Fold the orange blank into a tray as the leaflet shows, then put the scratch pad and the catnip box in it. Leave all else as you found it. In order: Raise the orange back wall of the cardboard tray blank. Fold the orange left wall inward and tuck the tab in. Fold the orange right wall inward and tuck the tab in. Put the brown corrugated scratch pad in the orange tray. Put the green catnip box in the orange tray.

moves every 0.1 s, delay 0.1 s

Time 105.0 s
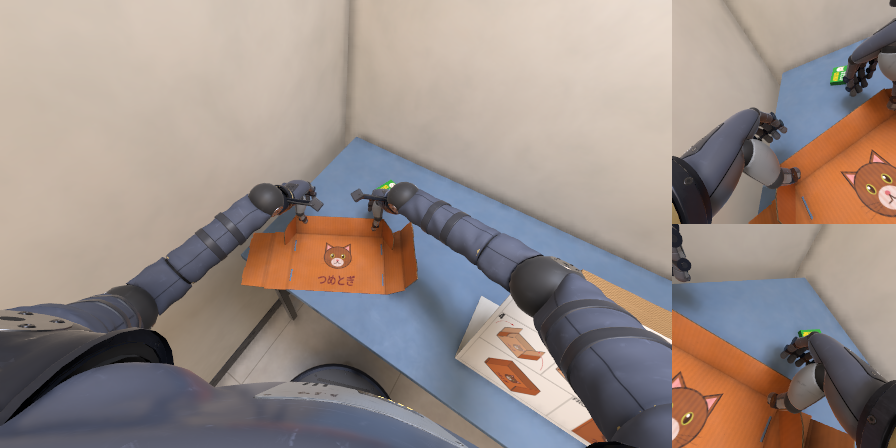C557 R526679369486598489501511599059t515510624i521583625m504584625r487584622l473587609e576604286 L478666367516599506480509402059t515489625i521413625m503417625r488416621l472414609e412621280 E512557

R500522498t500506500i500495500m500495500r500495500l500496500 L495498501495492501500
R500511498 L495498501495492501500i500501500
R500503498i500495500m500495500r500495500 L494498501495492501500
R500501497t500504500i500495500m500495500r500495500l500497500 L494498500495491500500
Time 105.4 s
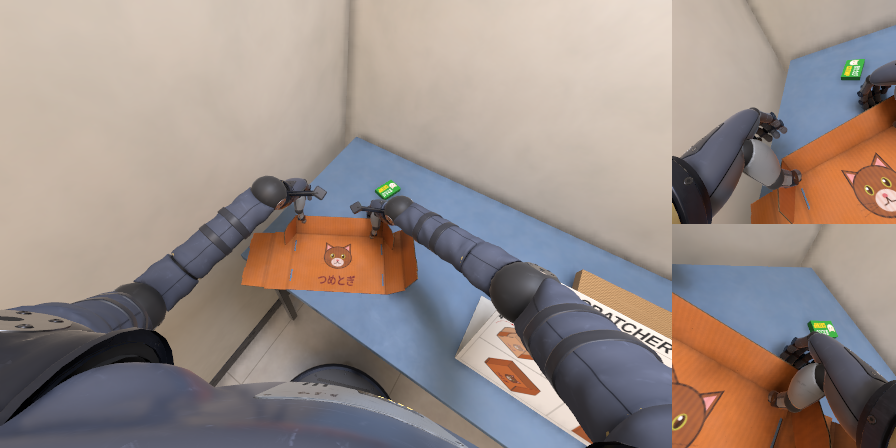C557 R526690368486598489501511599054t515513624i521581626m504581625r488582622l473584610e570607285 L476665367515599499492500400063t515492624i521414625m503414625r488414621l472412609e415621282 E512557

R500501497t500504500i500495500m500495500r500495500l500496500 L493498500496491500500
R500501496i500495500m500495500r500495500 L493499500496492500500
R500501496t500504500i500495500m500495500r500495500l500497500 L493499501495492500500
R501501496502500500500t500504500i500494500m500495500r500494500l500496500 L492499501495491500500
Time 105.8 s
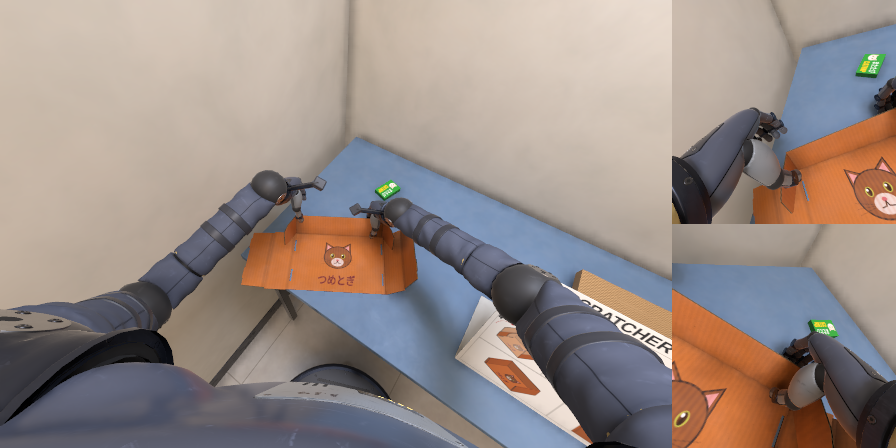C557 R526690367486598490501510599041t515518624i521574626m504574625r488575622l473579609e571608285 L473664367515599494506493400063t515492624i521414625m503414625r488414621l472412609e417622282 E512557

R501501496504500500500t500504500i500494500m500495500r500495500e508502496 L492499500496491500500
R500501496505500500500t500504500i500494500m500495500r500494500l500496500 L493499500496492500500
R499501496505500500500t500505500i500494500m500496500r500494500l500496500 L493500500496492499500
R500501495504500500500t500505500i500494500m500495500r500494500l500496500 L492500500496491499500
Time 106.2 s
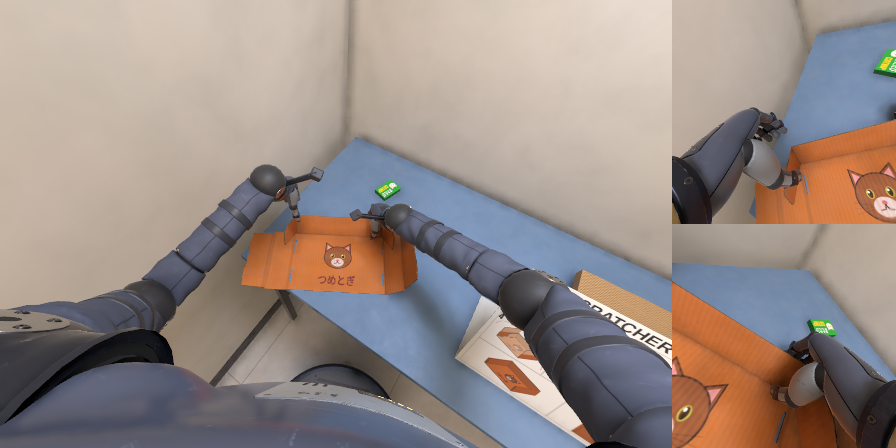C557 R526691365486599495501505600030t515523625i521567626m504568625r488568622l473575609e574609283 L470664367517598489519486403063t515492624i521414625m503414625r488414621l472412609e418622283 E512557

R500501495504500500500t500505500i500494500m500495500r500494500l500496500 L492500500495491499500
R500502496505500500500t500505500i500494500m500495500r500494500l500495500 L492499500495492499500
R500502496505500500500t500505500i500494500m500495500r500494500l500495500 L492499501496492499500
R500502495505500500500t500505500i500500499m500495500r500494500l500495500 L493500501496492499500
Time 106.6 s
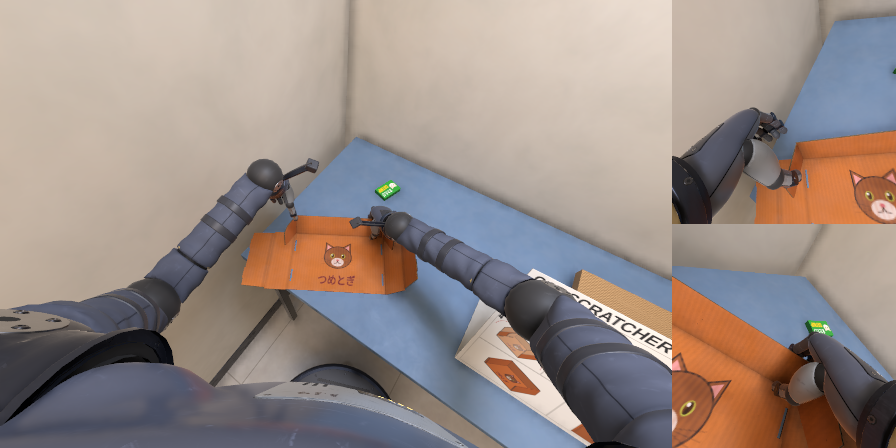C557 R526691364486599501501499600019t515528625i521560626m504562625r488561622l472570610e577611280 L467664367520597485531479407063t515492624i521414625m503414625r488414621l472412609e420622284 E512557

R500502495505500500500t500506499m500495500r500494500l500494500 L493501500495492498500
R500502495505500500500t501506500m500495500r500494500l500494500 L493501499495492498500
R500502495505500500500t501506500i500501500m500495500l500494500 L493501499495492498500
R500502495505500500500i500501500m500495500l500494500 L493501499494492499500
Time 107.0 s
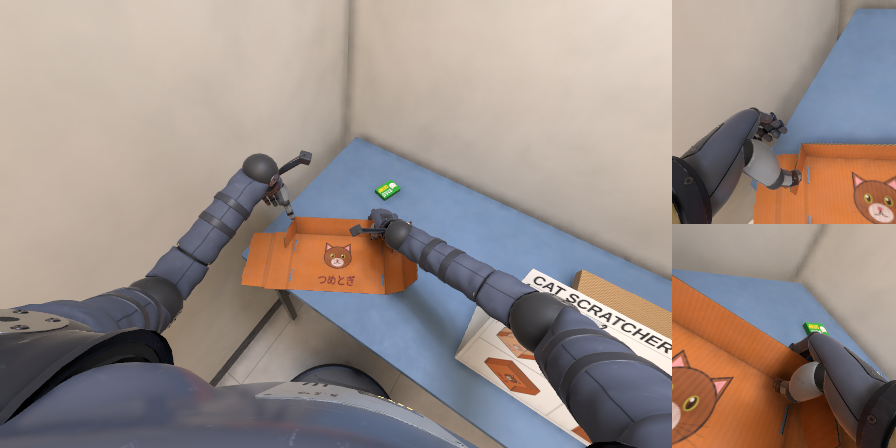C557 R526691362486599508501492600010t515533624i521561625m504556625r487553622l472562610e578614275 L463664367525595481541472413063t515492624i521414625m503414625r488414621l472412609e421622285 E512557

R500502495504500500500t500506500m500496500r500499499l500494500 L493501500494492499500
Rt500506500m500499500l500494500 L493502500494492499500
Rt500504499i500499500m500498499l500497500 L493503499494492499500
Rt502519492i499490497m500493496r501496498 L493504499494493499500
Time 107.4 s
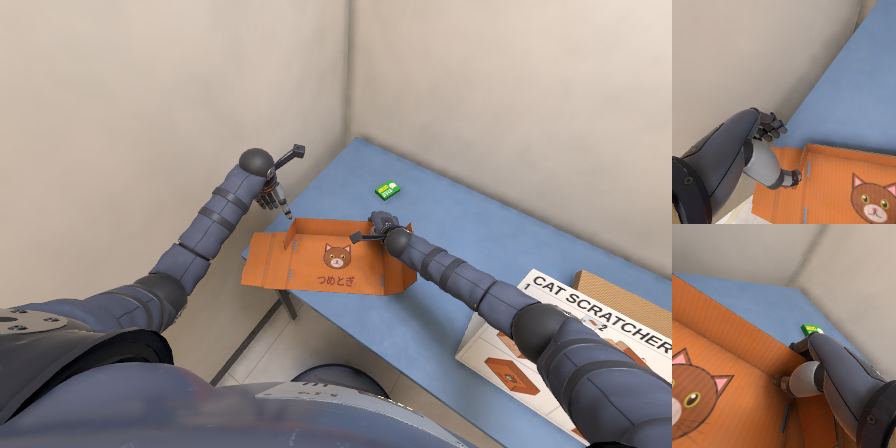C557 R526690361486598514501486599005t515537625i521562625m504553626r487553622l472556610e579616272 L461664366529593477550465421063t515492625i521414625m503414625r488414621l472412609e422622286 E512557

Rt504533482i499482493m501489494r501494497 L493504499494493499500
Rt506539476i499480491m501487492r501493497 L492504499493493499500
R501499500i499486494m501486492 L492504499493494499500
R502491500501501500500t505536479i499485494m500485492l500499500 L493504498494494499500
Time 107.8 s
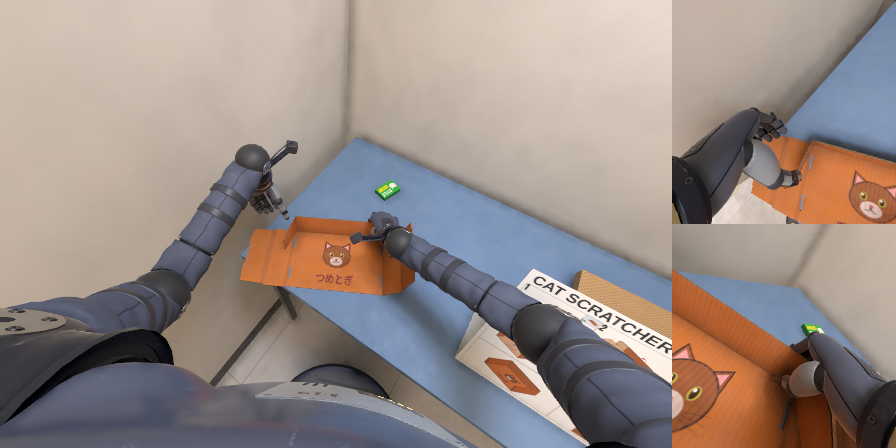C557 R526691361486598514501486599000t516542623i521556623m505553625r487552621l472554610e579616272 L458666365534590471558456432063t515492624i521414625m503414625r488414621l472412609e424621288 E512557

R505482499502501500500t504535479i499484493 L494504498495494498500
R511479497503501500500e519495495 L494504498495495499500
R517481495504502500500t503534479i500482492e522496492 L495503498496496499500
R522487494505502500500 L497502499497497499500
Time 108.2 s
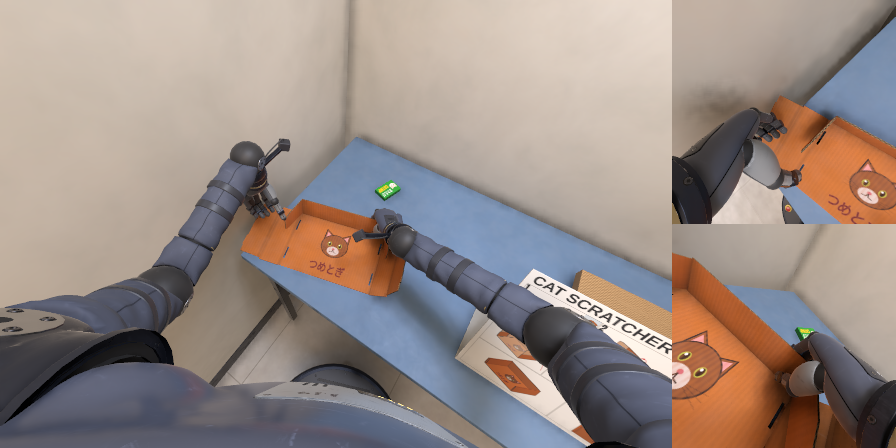C557 R528685360486598516502484599000t517543623i519557624m502551625r488548620l472553610e585615270 L455668364538586467563449441063t515492624i521414625m503414625r488414621l472412609e425621289 E512557

R524493493505502499500r500499500 L497502499498498499500
R526496493506503499500
R525498493506503500500
R522499494505502500500t501534479r500501501 L500500500
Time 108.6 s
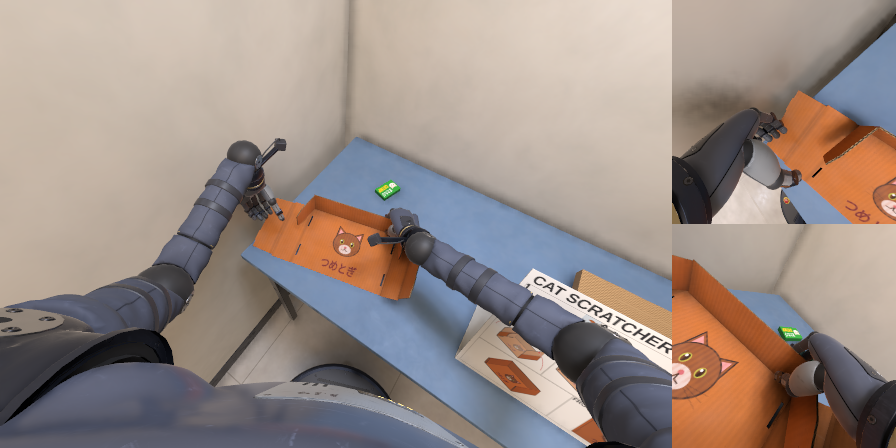C557 R538680358487596524505477597000t518543623i521557624m502550625r488548620l472553610e593615264 L454668364541584465564446444063t515492624i521414625m503414625r488414621l472412609e424620290 E512557

R517499495504501499500
R510500497503501499500
hold
hold
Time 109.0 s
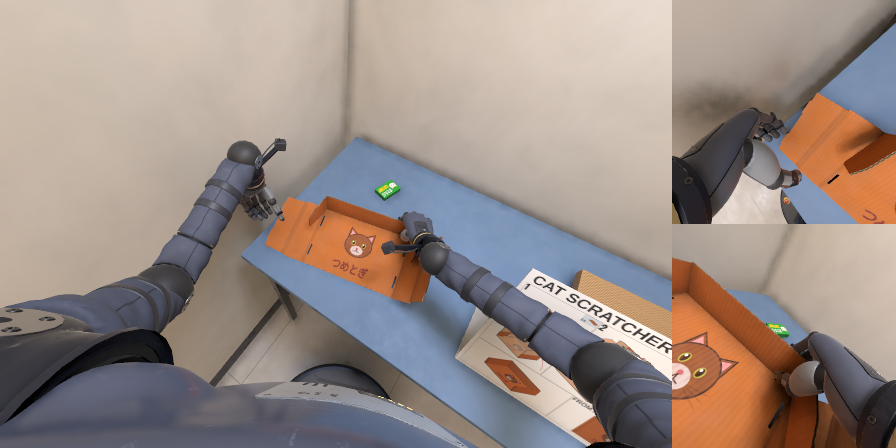C557 R546680356488595530508471595000t517543623i521557624m502550625r488548621l472553610e596616258 L454669364541585465564447444063t515492624i521414625m503414625r488414621l472412609e424620290 E512557

Rt500534480m503487492r500501500
hold
R500500499500499500500 L500501500
R500500498500497500500t499534480r500499499 L499505502500501501500
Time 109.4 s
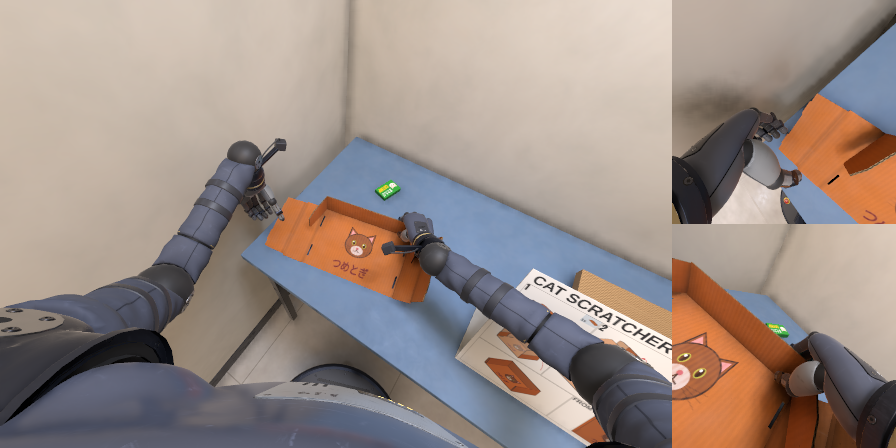C557 R546680356489595530508471595000t518543623i522557624m504551625r488549621l472553610e597616258 L454669364541585465564447444063t515492624i521414625m503414625r488414621l472412609e424620290 E512557

R500500496500496500500 L498508504500502502500
R500500495500495500500r500498499 L497509504501502501500
R499500496500495500500 L498511503501502501500
R499500498 L498516501
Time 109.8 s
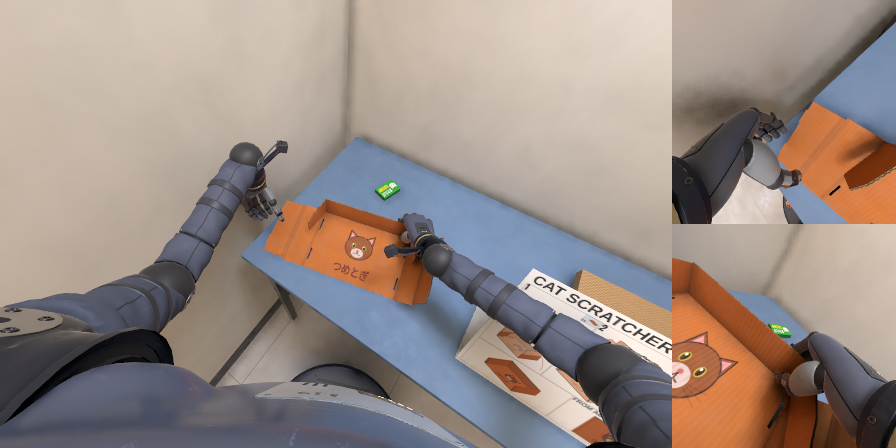C557 R546680355487595529503471596000t518543623i522558624m504551625r488548620l472553610e599615257 L453671365539585465563448443063t515492625i521414625m503414625r488414621l472412609e425620291 E512557

R500500499 L500519501
Rt498533480i498481491 L501523500
L503524499
L505520498
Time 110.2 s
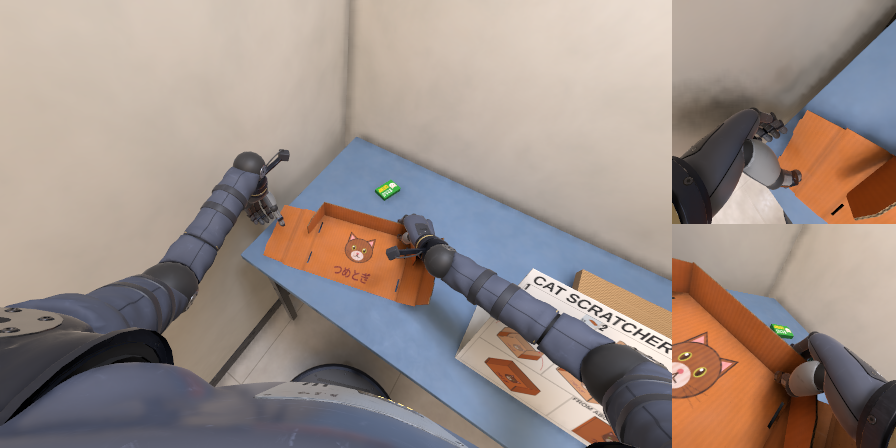C557 R545680354486595529500471596000t517543623i520557624m504551625r488548620l472553610e599614257 L453679366538586465563448442063t515492625i521414625m503414625r488414621l472412609e427620291 E512557

L507514497
R500500500t497532481i504481491r500501500 L510508496
L514503495
L516500494
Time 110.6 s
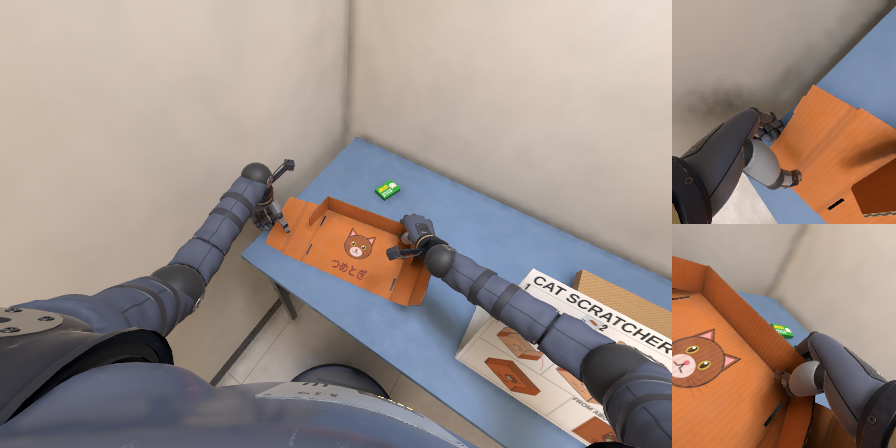C557 R545680354486595529500471596000t517544623i516557624m504551624r488547620l472553610e599614257 L456686365538586465563448442063t515492625i521414625m503414625r488414621l472412609e429621290 E512557

R499503500t496532481r501498499 L517499494
R497512500e493504500 L518499495r500503501e504501499
R499521500e489507499 L515500495i500503500
R496524500501500501500e485510498 L517500495
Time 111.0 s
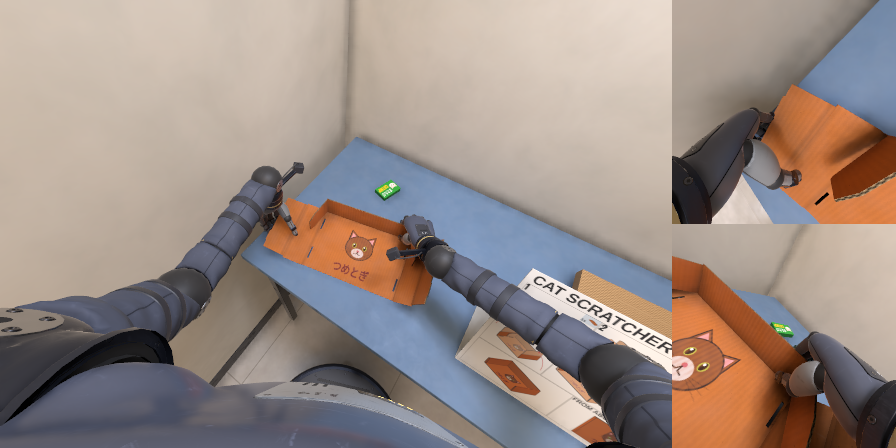C557 R546681354487595529500471596000t516544623i516557624m504551625r488547620l472553610e598615257 L461686363537586465563449442064t515492625i521413625m503414625r488413621l472412609e431622289 E512557

R495521500 L520498493
R494512500 L522494492i501505501
L521490492i501505501
Rt496532481i503480491m501486492 L519486493
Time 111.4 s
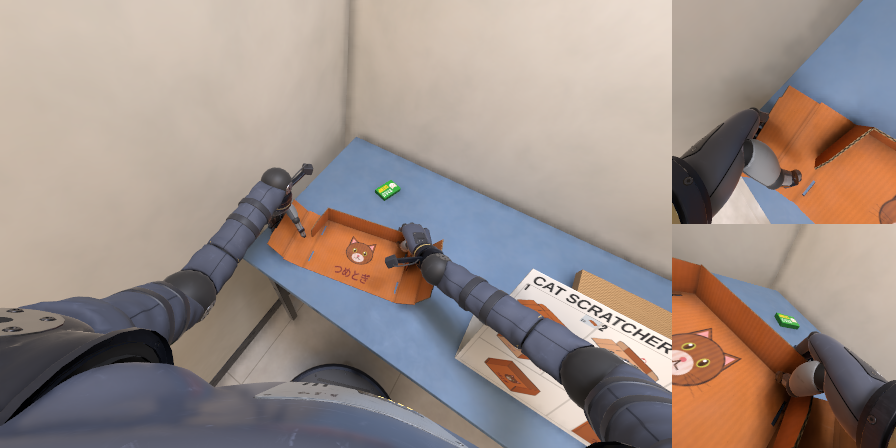C557 R546691354486595529501471596000t516544623i516557624m504551625r489547620l472553610e594618257 L468685361538586465564449442063t515492624i521414625m503414625r487414622l472412609e434623288 E512557

L517482494
L518481494
Rt492532480i497484492 L519478494
Rt491533480i495485493 L518472494e498496508
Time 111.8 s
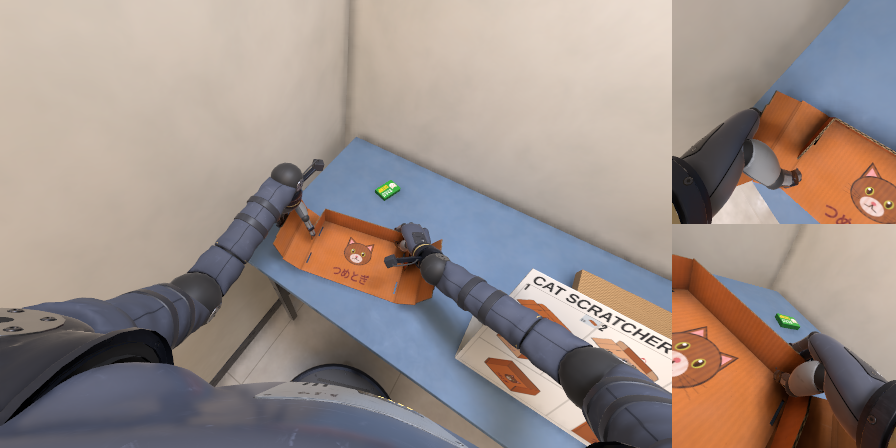C557 R546691354486595529501471596000t520543623i525557624m504550624r489547619l472553610e594618257 L476678358538586465563449442063t515492624i521415626m503414625r487414622l472412609e437624288 E512557

L517466495e495493511
Rt492532481i497483493r500498499 L516464496
Rt492531482i499481492m501485491 L516466496
L518477495i500504499e504495509
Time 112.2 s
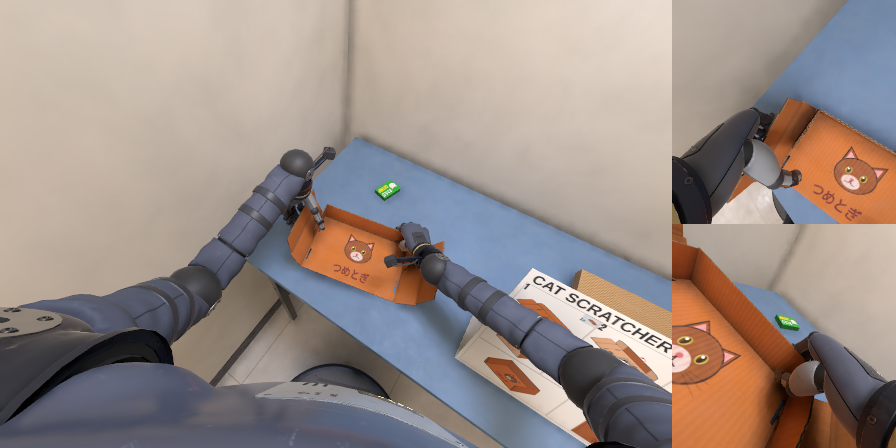C557 R545690355485594530501470595000t518545622i521558624m504551625r488548620l472553610e594618257 L482667356537586465563449442063t515492624i521414626m503414625r487414622l472412609e437622291 E512557

L519489495e501495509
Rt492532481i495484493m500486492r501497498 L519498494e504497506
L519503494e505498504
L520507493e503497505
